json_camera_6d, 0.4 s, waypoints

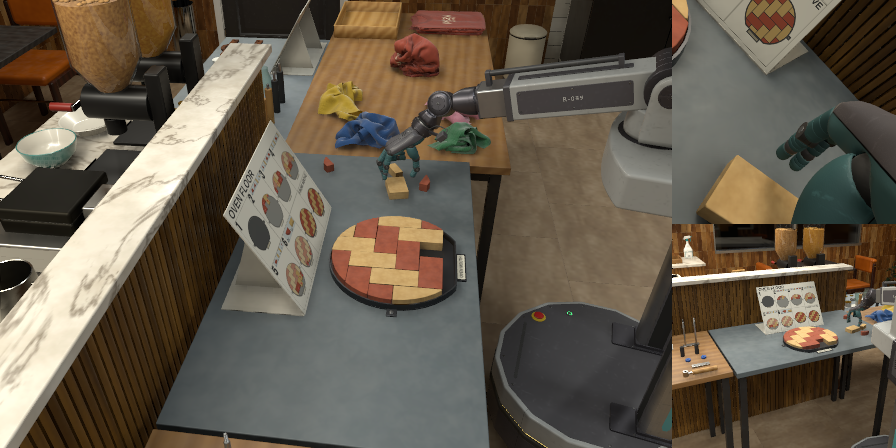R 177 -143 1686, 1 81 58, -100 5 -5, 66, tips 15 7 122, 24 88 123, 7 88 123, -9 31 79, -18 32 70. Base. Camera 1745, -2 -81 -59
{"arm": {"position": [0.177, -0.143, 1.686], "rotation": [0.071, 0.581, -0.811, -0.997, 0.053, -0.050], "gripper": 0.066, "thumb": [0.015, 0.007, 0.122], "index": [0.024, 0.088, 0.123], "middle": [0.007, 0.088, 0.123], "ring": [-0.009, 0.031, 0.079], "little": [-0.018, 0.032, 0.070]}, "base": [0.000, 0.000, 0.000]}

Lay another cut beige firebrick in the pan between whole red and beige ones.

{"arm": {"position": [0.174, -0.119, 1.701], "rotation": [0.089, 0.585, -0.806, -0.996, 0.063, -0.064], "gripper": 0.066, "thumb": [0.015, 0.007, 0.122], "index": [0.024, 0.087, 0.123], "middle": [0.007, 0.087, 0.123], "ring": [-0.009, 0.031, 0.077], "little": [-0.018, 0.032, 0.070]}, "base": [0.000, 0.000, 0.000]}
